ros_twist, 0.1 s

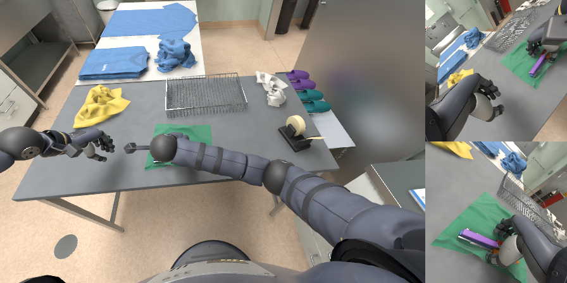R 492 96 860, 0 0 -100, 100 -8 0, 50, tips 15 14 124, 21 79 125, 4 79 125, -13 80 122, -27 82 109. L 470 311 931, -3 -9 -100, -94 34 0, 20, tips 15 -29 124, 21 -64 126, 4 -64 125, -12 -65 121, -28 -67 109. Base. Head -6 54. Camera 123 -7 1437, 58 -6 -81, -10 -99 0

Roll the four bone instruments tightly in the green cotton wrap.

right_twist: {linear: {x: -0.001, y: 0.031, z: -0.001}, angular: {x: 0.00, y: 0.00, z: 0.00}}
right_gripper: {position: 0.050}
right_thumb: {thumb_x: 0.000, thumb_y: 0.000, thumb_z: 0.000}
right_index: {index_x: 0.000, index_y: 0.000, index_z: 0.000}
right_middle: {middle_x: 0.000, middle_y: 0.000, middle_z: 0.000}
right_ring: {ring_x: 0.000, ring_y: 0.000, ring_z: 0.000}
right_little: {little_x: 0.000, little_y: 0.000, little_z: 0.000}
left_twist: {linear: {x: 0.000, y: 0.000, z: 0.000}, angular: {x: 0.00, y: 0.00, z: 0.00}}
left_gripper: {position: 0.020}
left_thumb: {thumb_x: 0.000, thumb_y: 0.000, thumb_z: 0.000}
left_index: {index_x: 0.000, index_y: 0.000, index_z: 0.000}
left_middle: {middle_x: 0.000, middle_y: 0.000, middle_z: 0.000}
left_ring: {ring_x: 0.000, ring_y: 0.000, ring_z: 0.000}
left_little: {little_x: 0.000, little_y: 0.000, little_z: 0.000}
cmd_vel: {linear: {x: 0.000, y: 0.000}, angular: {z: 0.00}}
head: {pan: 0.00, tilt: 0.00}
